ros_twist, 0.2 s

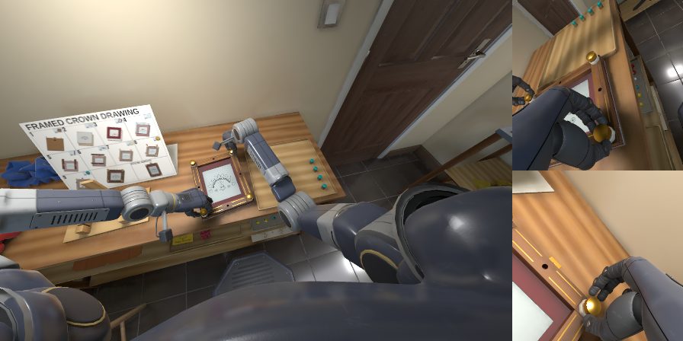R 616 -20 857, 1 0 -100, 93 36 1, 25, tips 15 27 124, 24 67 125, 6 67 126, -10 40 64, -21 39 57. L 352 130 853, 0 -1 -100, -34 94 -1, 17, tips 17 -32 124, 24 -65 126, 6 -62 125, -10 -41 57, -22 -41 52. Base. Head -13 57. Camera 103 -15 1467, 52 -12 -84, -22 -97 0

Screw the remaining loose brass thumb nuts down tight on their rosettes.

right_twist: {linear: {x: -0.001, y: 0.001, z: 0.002}, angular: {x: 0.01, y: 0.00, z: 0.23}}
right_gripper: {position: 0.025}
right_thumb: {thumb_x: 0.000, thumb_y: 0.000, thumb_z: 0.000}
right_index: {index_x: 0.000, index_y: 0.000, index_z: 0.000}
right_middle: {middle_x: 0.000, middle_y: 0.000, middle_z: 0.000}
right_ring: {ring_x: 0.002, ring_y: 0.000, ring_z: 0.008}
right_little: {little_x: 0.000, little_y: 0.000, little_z: 0.000}
left_twist: {linear: {x: -0.004, y: -0.005, z: 0.000}, angular: {x: 0.00, y: -0.02, z: -0.23}}
left_gripper: {position: 0.002}
left_thumb: {thumb_x: 0.000, thumb_y: 0.000, thumb_z: 0.000}
left_index: {index_x: 0.000, index_y: 0.000, index_z: 0.000}
left_middle: {middle_x: 0.000, middle_y: 0.000, middle_z: 0.000}
left_ring: {ring_x: 0.000, ring_y: 0.000, ring_z: 0.000}
left_little: {little_x: 0.000, little_y: 0.000, little_z: 0.000}
cmd_vel: {linear: {x: 0.000, y: 0.000}, angular: {z: 0.00}}
head: {pan: 0.00, tilt: 0.00}
